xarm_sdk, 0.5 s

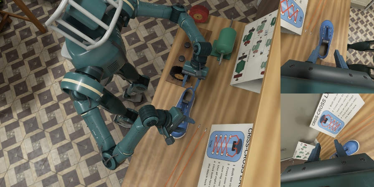R 514 -224 351, 68 18 -71, -41 -71 -57, 45. L 481 0 206, -4 -55 -84, -100 7 0, 48. Base. Camera 471 -415 1252, -19 28 -94, 94 32 -10
right.set_servo_cartesian([514.3, -224.4, 350.6, -141.2, -24.2, -48.0])
right.set_gripper_position(350)
left.set_servo_cartesian([481.4, 0.2, 206.1, 179.7, -33.2, -94.0])
left.set_gripper_position(367)
base.move(0.0, 0.0, 0.0)

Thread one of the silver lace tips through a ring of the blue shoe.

right.set_servo_cartesian([542.2, -214.6, 245.0, -151.1, 3.8, -59.5])
right.set_gripper_position(192)
left.set_servo_cartesian([481.2, -13.0, 174.0, 179.8, -33.3, -94.0])
base.move(-0.3, 0.0, 0.0)
